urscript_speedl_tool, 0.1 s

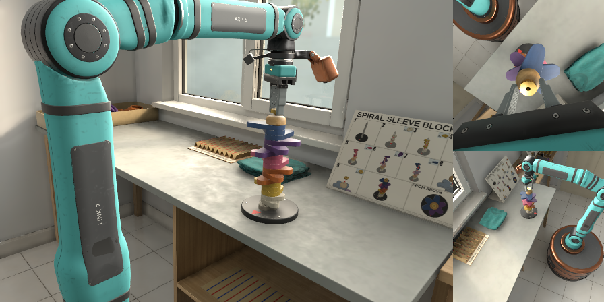R 144 161 969, 0 100 0, -24 0 97, 42. Base. Camera 467, 1 28 96, 100 -3 0

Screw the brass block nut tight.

speedl(in_tool([0.000, 0.000, 0.000, -0.01, 0.00, -2.10]), a=5)
rq_move(157)
set_base([0.000, 0.000, 0.00])
